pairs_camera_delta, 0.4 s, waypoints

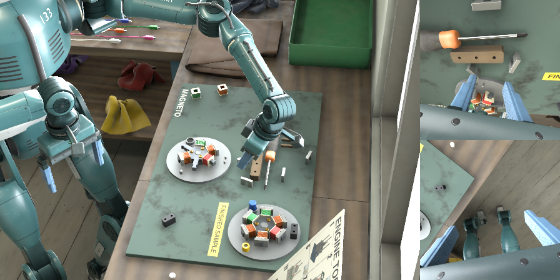R -289 69 1504, 5 74 67, -76 47 -46, 110. L 93 44 1776, -32 55 77, -46 62 -64, 44. Base. Camera 1301, -5 -74 -67

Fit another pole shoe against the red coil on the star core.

R: position x=+0 y=+0 z=+0 | L: position x=+89 y=+15 z=-9 rotation rx=-9.0 ry=+4.5 rz=-26.2 | base forward=+0 left=+0 turn_left=+0.0
